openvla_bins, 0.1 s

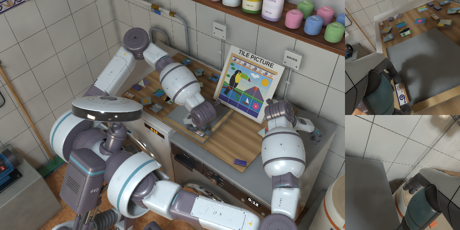R 527 111 1439, 9 68 72, 99 -15 2, 119, tips 21 -14 152, 30 130 154, 6 130 155. L 132 79 1650, 35 61 71, 74 29 -61, 37, tips 23 -19 142, 22 -98 144, 8 -54 92. Base. Camera 1314, -8 -68 -73

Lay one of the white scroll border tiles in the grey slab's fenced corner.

128 128 128 128 128 128 255 128 128 128 128 128 128 128 128 128 129 129 127 128 128 128 80 128 128 128 128 128 128 128 128 128 128 128 128
